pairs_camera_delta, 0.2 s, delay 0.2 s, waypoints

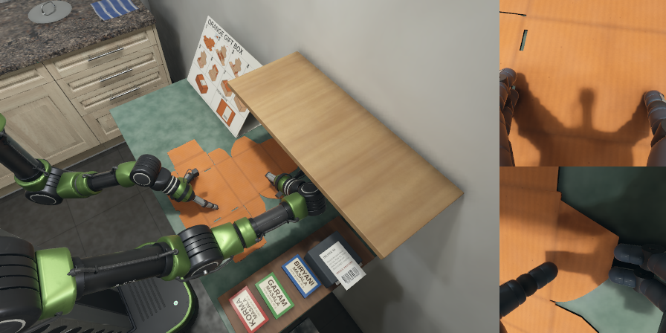R 110 87 1025, -6 20 98, 73 68 -9, 49, tips 0 -32 129, 12 36 133, -12 31 131. L -166 87 1013, 45 11 89, 59 71 -39, 126, tips 0 75 145, 12 -74 147, -12 -75 146. Base. Camera 925, 1 -53 -85

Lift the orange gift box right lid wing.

R: position x=-3 y=-5 z=-5 rotation rx=+15.0 ry=+1.1 rz=-4.5 grip=-15 thumb thumb_x=+0 thumb_y=+0 thumb_z=+0 index index_x=+0 index_y=-14 index_z=-4 middle middle_x=+0 middle_y=-1 middle_z=+1 | L: position x=-3 y=+8 z=+14 rotation rx=-0.6 ry=-1.0 rz=+0.9 thumb thumb_x=+0 thumb_y=+3 thumb_z=-1 middle middle_x=+0 middle_y=+10 middle_z=+3 | base forward=+0 left=+1 turn_left=+0.0
